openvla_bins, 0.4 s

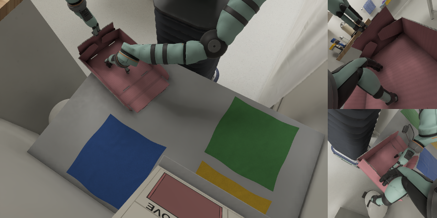R -303 -344 862, -32 -1 95, 62 75 21, 39, tips 13 13 104, 18 65 105, 3 63 104. L -198 -180 919, 1 36 93, 89 41 -17, 76, tips 13 3 103, 18 -86 105, 3 -86 105. Base. Camera 1598, -3 -36 -93

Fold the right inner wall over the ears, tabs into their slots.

135 136 129 128 128 128 144 128 128 128 128 129 128 128 129 128 128 128 128 128 128 128 193 128 128 128 128 128 128 128 129 129 128 128 128
